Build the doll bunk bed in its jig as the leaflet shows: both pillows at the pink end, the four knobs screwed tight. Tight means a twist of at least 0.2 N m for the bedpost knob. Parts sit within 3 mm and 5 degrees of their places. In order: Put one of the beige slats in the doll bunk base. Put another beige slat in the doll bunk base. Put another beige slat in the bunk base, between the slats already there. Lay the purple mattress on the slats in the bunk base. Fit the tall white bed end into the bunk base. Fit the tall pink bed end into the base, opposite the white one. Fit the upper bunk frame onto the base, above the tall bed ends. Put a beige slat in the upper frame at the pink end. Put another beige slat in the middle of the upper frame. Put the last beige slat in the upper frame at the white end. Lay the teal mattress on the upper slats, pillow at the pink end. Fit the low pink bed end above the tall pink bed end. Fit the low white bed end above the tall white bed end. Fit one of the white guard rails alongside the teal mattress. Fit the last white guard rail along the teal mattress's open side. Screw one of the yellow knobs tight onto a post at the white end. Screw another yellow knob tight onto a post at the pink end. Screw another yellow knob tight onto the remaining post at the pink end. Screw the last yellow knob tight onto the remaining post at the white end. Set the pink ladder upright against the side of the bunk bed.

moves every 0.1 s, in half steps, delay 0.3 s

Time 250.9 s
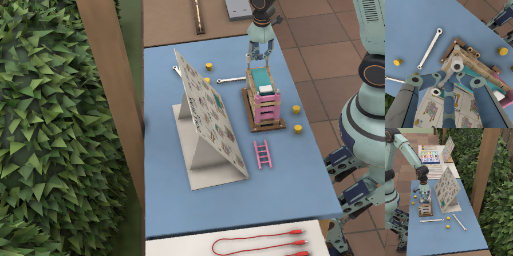C545 R536746577494600508514509401003t500485646i506505644m495504646e594631528

Rt501514493
R502502499t501514493
R500506500t501514493
R500510500t501514493
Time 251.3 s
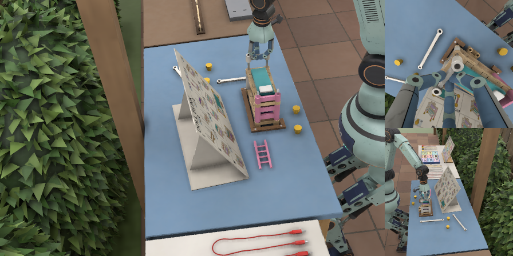C545 R535745577495599509514510401003t500486646i506505644m495504646e594631528

R500508500t501514493
R502506499t501514493
Rt501514493
Rt501514493
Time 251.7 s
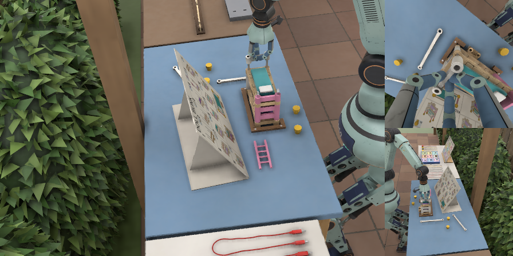C545 R535747577494599509514510402003t500486646i506505644m495504646e594631528

Rt501513493
Rt501513493
R500506500t501514493
R500516500t501514493
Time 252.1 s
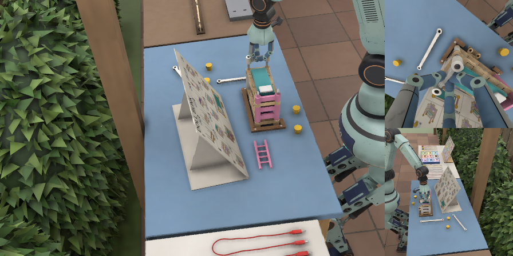C545 R536747577495599509514510401003t500486646i506505645m495504646e594632528

R500524500t501513493
R500530500t501513493
R500528500t501513493
R500520500t501513493
R500512500t501513493
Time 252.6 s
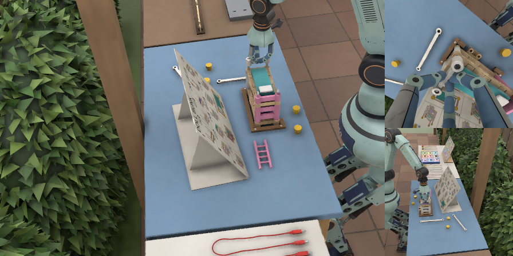C545 R536751577495599509514510401003t500486646i506505645m495504646e591633530

Rt501513493
Rt501513493
Rt501513493
Rt501513493
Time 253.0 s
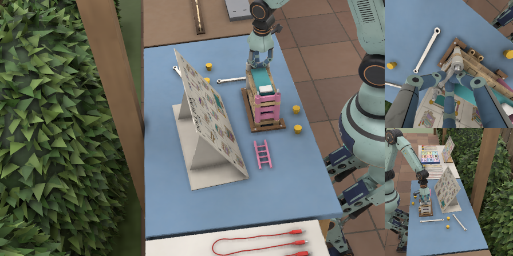C545 R536755577495599509514510401003t500486646i506505645m495504646e589633531

Rt500495499i503500502m497500501
hold
Rt500495499
Rt500495499
Rt500493500i502499502m498500500
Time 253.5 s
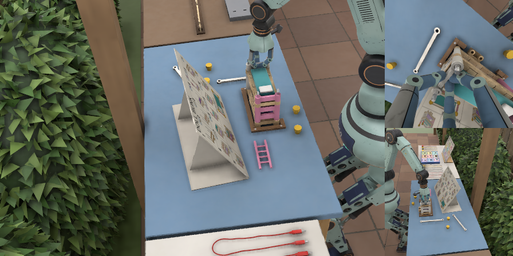C545 R536755577495599509514510401004t500485646i506505645m495504646e589633531

Rt500492501i502498502m497501500
Rt500492502
Rt500494501i502497500m499500500
Ri502497499m501500500
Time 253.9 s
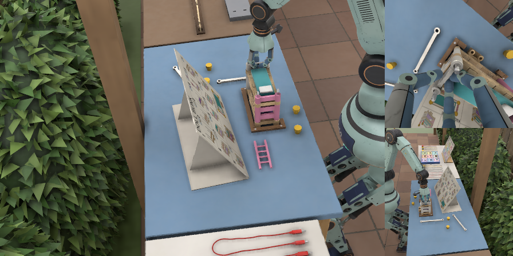C545 R536755577495599509514510401013t500476645i508505647m492505647e589633531

Rt500499500i503498499
Ri503499499
hold
Ri501499499
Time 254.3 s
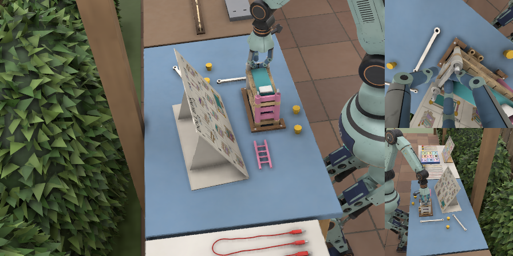C545 R536755576495599509514510401019t500469646i510505647m491505647e589633531

R500498500i499498499
R500492500i497497499
R500486500i495497500
R500482497i493497500
R501478494
R500470497i497499500
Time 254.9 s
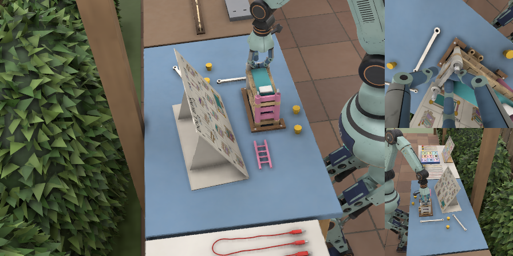C545 R536754576495599509514510401018t500470646i510505646m491505647e590633530

R502456499t500499500i502501500
R502440499i503502500
R500440500
R500456500
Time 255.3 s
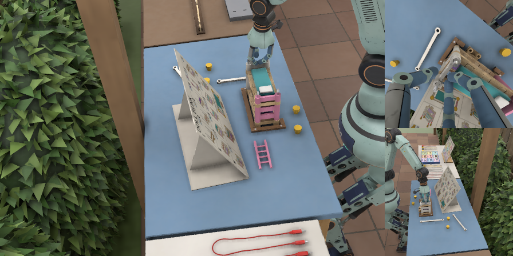C545 R536748576494599509514510402015t500469646i505503647m491505647e594631528

R500474500i501501500
R500490500
hold
hold
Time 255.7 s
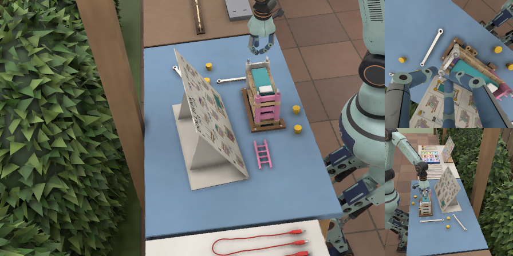C545 R536737576494599509514510402018t500469646i508504647m491505647e599630525

Rt500499501i501500500
Rt500492503i509505504m491505504
Rt500480504i527516507m472516507
Rt500461502i544526505m458524506
Rt500460498i546526499m452528498
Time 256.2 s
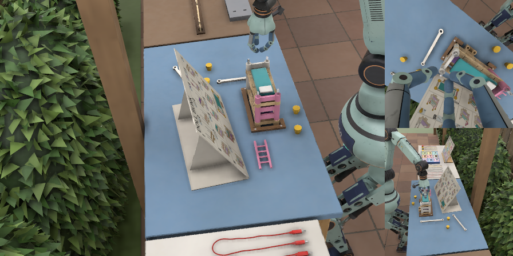C545 R536736576495599509514510401022t500467647i510506648m490506647e599630525

Ri535520496m462522494
Rt500487497i525514493m475514493
Rt500495499
Rt500496499
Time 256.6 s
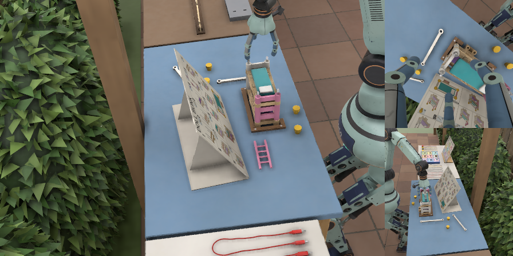C545 R536736576495599509514510401124t500424648i557533652m441534651e599630525

hold
R500496503t500506500i495497499m506497499
R494488512t500513500i490494500m510494500
R484484525m509495499
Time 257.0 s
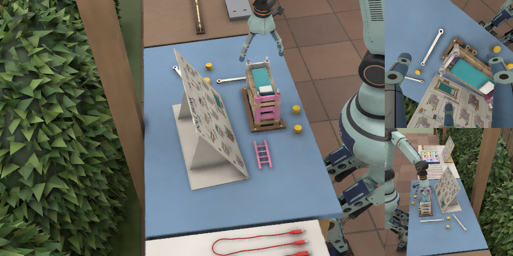C545 R536736576495599509514510401142t500418647i571541647m429541647e599630525

R470498549498502497500t500509499i491495499m509495499
R458518569496502498500t500506499i491495499m509495499
R453544576496502498500t500505500i491495500m510494500
R458566569496502498500t500506500i490494500m511494500
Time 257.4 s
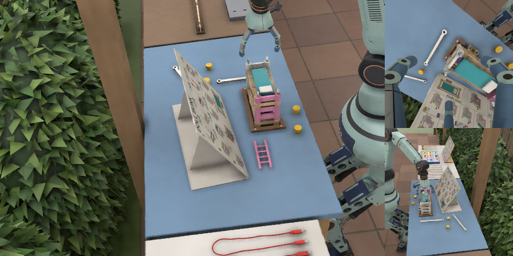C545 R533734581495600508514509401122t500431647i560534647m440534647e595631528

R470586549496502498500t500507500i489494500m511494500
R478600533496502498500t500508500i490494500m511494500
R488604517496502498500t500508500i490494499m511494498
R496606508496502498500t500508500i490494495m510494494
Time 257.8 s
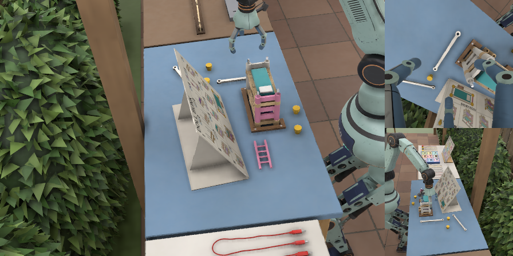C545 R524748596498600504512504401098t500439647i548528647m453527646e580640542

R498602501497504500500t500508500i490494491m510494490
R500588500497502500500t500509500i488493487m511493488
R502568499t500512495i490494490m510494491
R500544500t500512492i495497495m504498496
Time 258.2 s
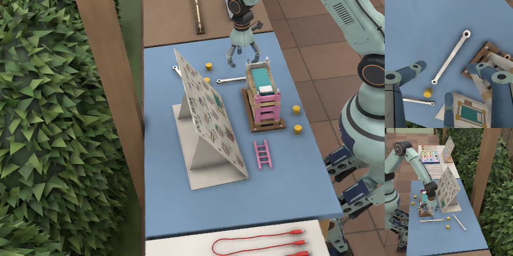C545 R523770598500600501510501401071t500449647i535520642m466520641e569650551

R499520498t500512489i497498499m503499499
Rt500513490i497499500m502499500
R502500499500502500500t500509495i498499499m501499499
Rt500502502i493496497m507496497
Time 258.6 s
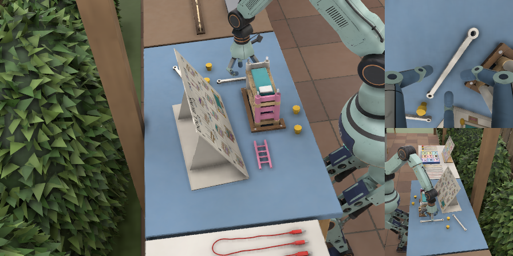C545 R523780598500600500510500401048t500463639i526515633m474515633e565655555

Rt500494504i499499500m501499500
Rt500499498
R499510498t500502496
R499524496500502500500t500505496
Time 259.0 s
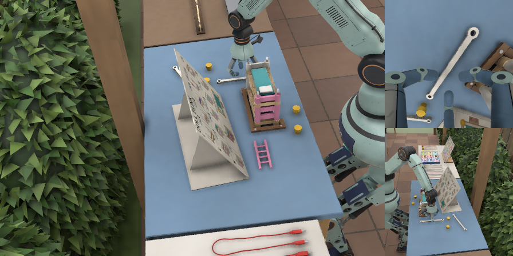C545 R523781598500600500509500400037t500469637i521512631m479512631e565655555

R498538494500504500500
R498544497
R499540498500502500500t500501500
R500530500
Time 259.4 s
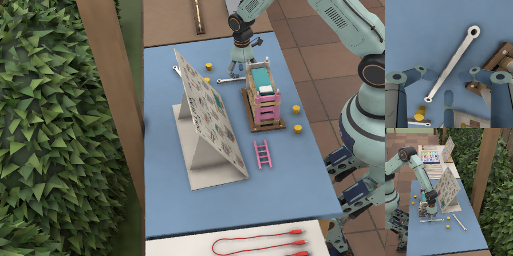C545 R522785597500600500508500400038t500472633i523513633m477513633e563657556

R500514500
hold
R500504500
hold
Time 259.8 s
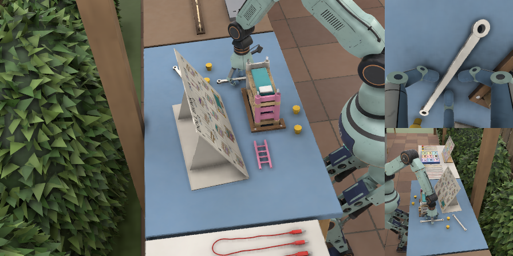C545 R522791597500600500507500400037t500473632i523513632m477513632e561661558

Rt500504500i498499500m503499500
Rt500505500i496498500m504498500
hold
Rt500503501i496498501m504498501
Rt500503501i497498501m504498501
Ri496498501m504498501
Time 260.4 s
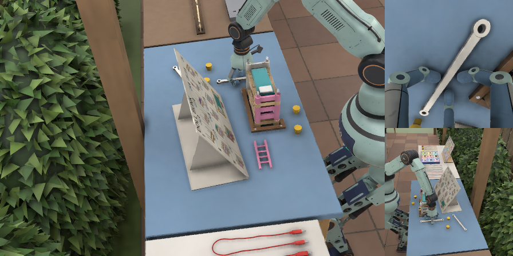C545 R522791597500600500507500400030t500477632i520511632m480512632e561661558

Rt500503500i496498500m504497500
Rt500504500i496498500m504497500
Rt500504500i496498500m504497500
Rt500504500i496498500m504498500
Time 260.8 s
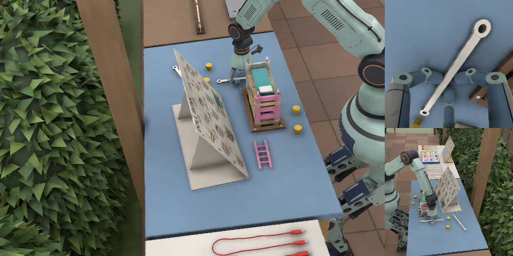C545 R522791597500600500507500400023t500480633i517510632m484510633e561661558

Rt500498500i496498500m499500500
Ri496497500
Ri496497500
hold
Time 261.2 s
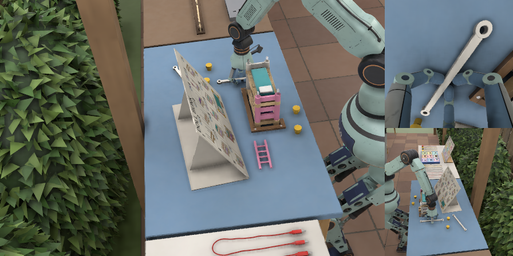C545 R522791597500600500507500400015t500482632i512507632m487508632e561661558

Rt500501500i500499500m501500500
Rt500503499i499498498m503498498
Rt500506498i496497497m506497497
Ri495496496m506496496
Rt500505498
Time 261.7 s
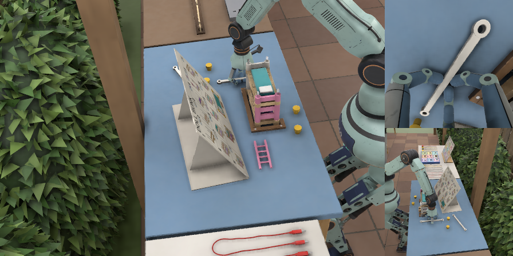C545 R522791597500600500507500400014t500481632i509506632m487507632e561661558

R500502500t500505498i495495497m503497498
Ri496495497
Ri497495497
hold
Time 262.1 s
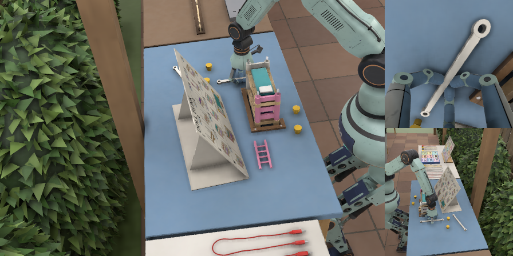C545 R522791597500600500507500400009t500482631i507506631m491507630e561661558

hold
R500494500i498494497m501496499
R500484500
R500466500
R500450500
R502428499
R501406502
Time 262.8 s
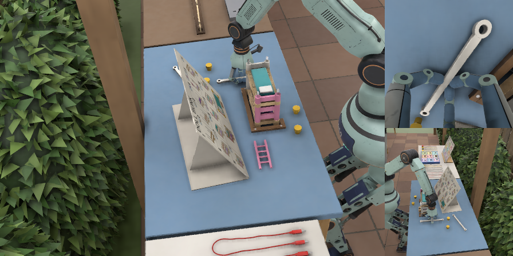C545 R522789597500600500507500400009t500482632i507506631m491506631e562659557

R500396500
R499394496500502500500
R493396485499514498500i496496496m503497497
R486404470499528498500
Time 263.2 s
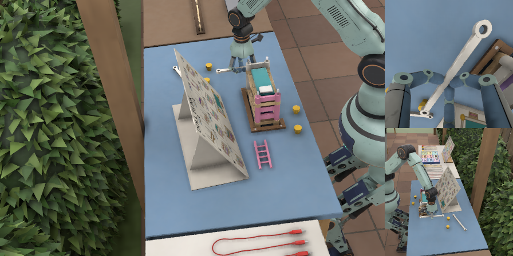C545 R522775597500600500507500400009t500482632i507506631m491506631e568652553

R475422453499544498500
R469450438497556500500
R465474431497562500500
R468488431498562501500
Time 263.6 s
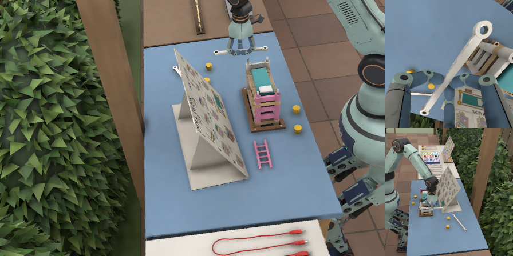C545 R521752594499600500497500400009t500482632i506506631m491506630e576643545

R480494429498562501500
R493492427497562502500
R509492424497562502500
R521494427497562500500
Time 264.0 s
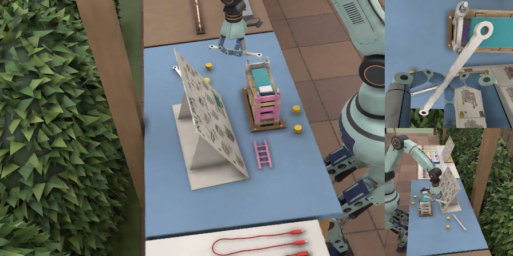C545 R513745578499600500449500414009t500482632i506506631m491506630e578639536

R530494432497562500500i497495497
R539496436498562501500
R541500439498560501500
R538506444498554501500
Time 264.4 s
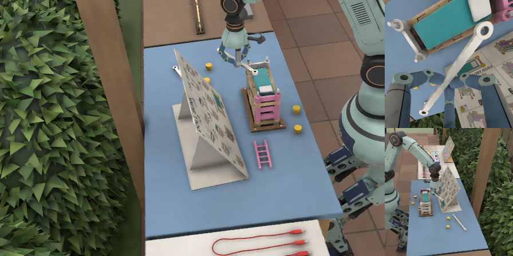C545 R516744562499600500415499447009t500482632i506506631m491506630e585635529

R526516462497540500500
R514524479497522500500
R505518491498510501500
R503506498
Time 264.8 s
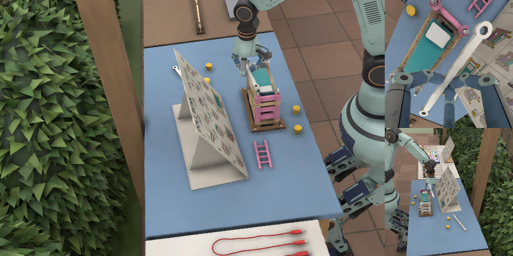C545 R524744549497600501401497486009t500482632i506506631m491506630e593632524

hold
hold
R503502513
R507504528500498500500
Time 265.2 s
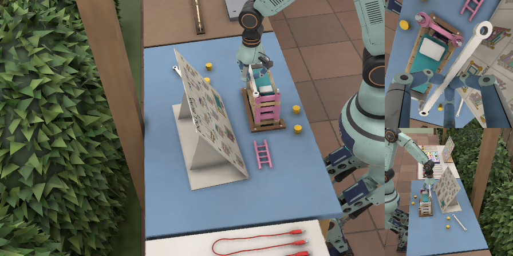C545 R525747547497600500400497493009t500482632i506506631m491506630e593632524

R509504534502496499500
R508504529
R505506516
R502508506
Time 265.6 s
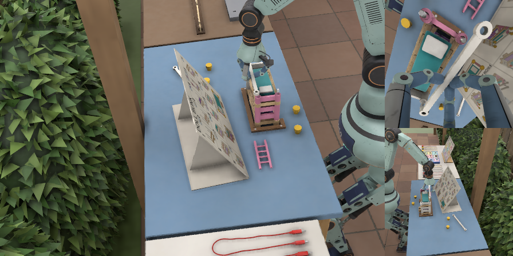C545 R526748551497600500400497492009t500482632i506506631m491506630e592632525

R500510500
R500514500
R500516500t500506497i498494497m502497498
R500516500
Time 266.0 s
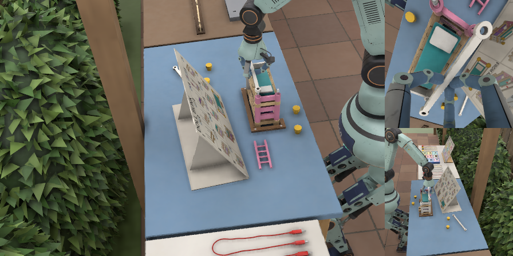C545 R527749554497600500400497491009t500482632i506506631m491506630e591632526

R500514500
R500510500
R500506500
hold
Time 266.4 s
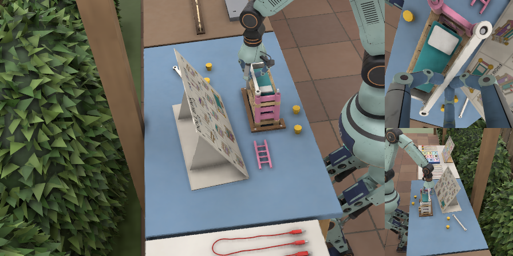C545 R527752554497600500400497491009t500482632i506506631m491506630e589633527

hold
hold
R500506500
R500512500
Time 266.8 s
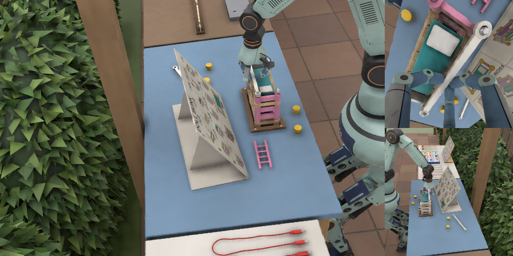C545 R527753554497600500400497491009t500482632i506506631m491506630e589633527

R500510500
hold
hold
Rt500503499i499497499m501498500
Rt500499500i499500500m501500500
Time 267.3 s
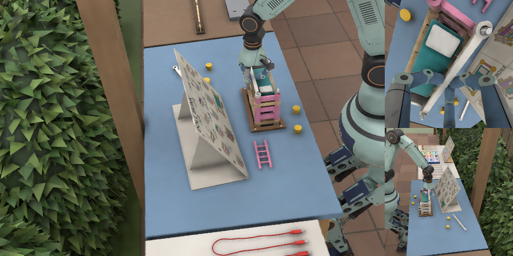C545 R527755554497600500400497491009t500482632i506506631m491507630e588634527

Rt500498500i502501500m498501500
Rt500496500i504502500m496502500
Rt500490500i515507500m488506500
Rt500488502i518508501m486506502
Rt500495501i513505502m489505502
hold
Rm498501501
